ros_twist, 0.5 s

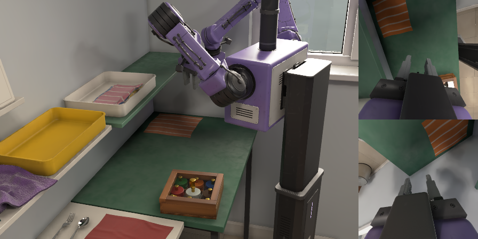R 384 -182 1119, 15 -35 -93, 98 -6 18, 41. L 395 -11 1121, 16 -26 -95, -98 6 -18, 38. Base. Camera -580 1348 1709, 56 -72 -41, -80 -60 -3

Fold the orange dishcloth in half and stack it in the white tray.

right_twist: {linear: {x: 0.000, y: 0.000, z: -0.106}, angular: {x: 0.00, y: 0.00, z: 0.00}}
right_gripper: {position: 0.041}
left_twist: {linear: {x: 0.001, y: 0.000, z: -0.106}, angular: {x: 0.00, y: 0.00, z: 0.00}}
left_gripper: {position: 0.038}
cmd_vel: {linear: {x: 0.000, y: 0.000}, angular: {z: 0.000}}
